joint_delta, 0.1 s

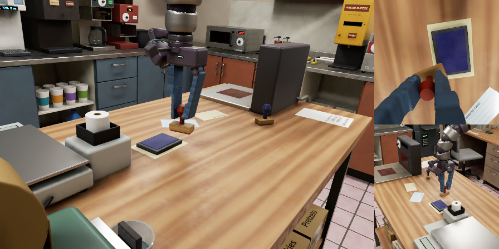R joints 42 24 -6 11 3 22 72, 568 -375 101, -2 0 -100, 97 -25 -2, 24. Torso joints 369. Camera 267 313 361, 34 -87 -36, -92 -39 7

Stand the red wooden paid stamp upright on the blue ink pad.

R484523497466489521532491
